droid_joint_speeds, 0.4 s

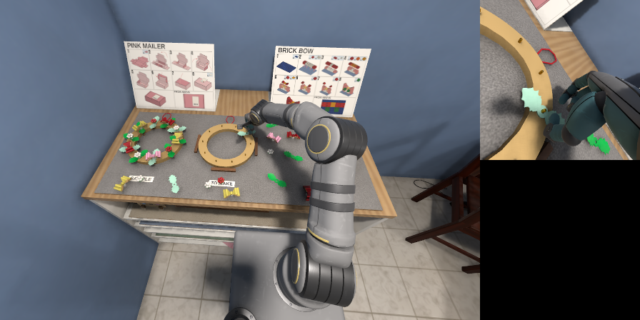R joints 7 46 31 84 -48 23 32, 614 158 894, 0 0 -100, 96 27 0, 10, tips 14 23 91, 15 55 91, 5 36 62. Torso joints 541. Base. Camera 12 164 1503, 58 3 -81, 6 -100 0

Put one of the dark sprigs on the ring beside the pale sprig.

[0.53, 0.69, 0.61, -0.90, 0.27, 0.50, -1.44, 0.88, 0.000, 0.000, 0.000, 0.000, 0.000, 0.000, 0.000, 0.000, 0.000, 0.000, 0.000, 0.000, 0.000]
